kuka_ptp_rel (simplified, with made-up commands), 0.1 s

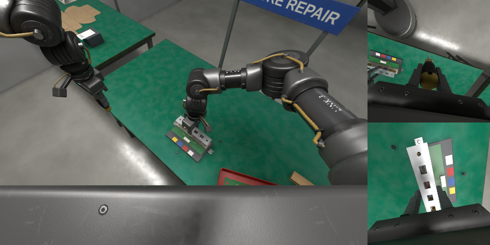R joints 76 5 -107 87 -72 -13 124, 461 -45 870, 0 0 -100, -74 67 0, 40. L joints 112 42 -120 117 -70 9 126, 471 301 1074, -1 0 -100, 60 80 0, 32. Torso joints 850. Base. Head 0 60. Camera 117 1 1528, 50 0 -87, 0 -100 0

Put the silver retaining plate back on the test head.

R: PTP_REL {A1 0.00, A2 -0.08, A3 0.00, A4 0.04, A5 -0.06, A6 -0.04, A7 0.13}
R: GRIP(29.6)
L: PTP_REL {A1 0.02, A2 0.09, A3 -0.01, A4 0.05, A5 0.01, A6 -0.02, A7 -0.03}
L: GRIP(0.0)
